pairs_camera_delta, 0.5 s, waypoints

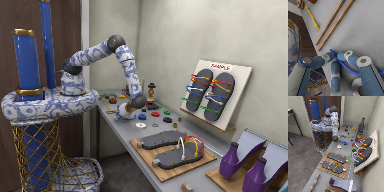R -164 123 1028, -54 36 76, 31 93 -22, 10, tips 0 -13 147, 12 5 147, -12 6 146. Base. Camera 451, 9 -95 -29

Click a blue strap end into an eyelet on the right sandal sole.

position x=+0 y=+1 z=+0 rotation rx=-0.2 ry=+0.4 rz=+0.0 grip=-10 thumb thumb_x=+0 thumb_y=+10 thumb_z=+0 index index_x=-9 index_y=-3 index_z=+0 middle middle_x=+7 middle_y=-2 middle_z=+0 | base forward=+0 left=+0 turn_left=+0.0
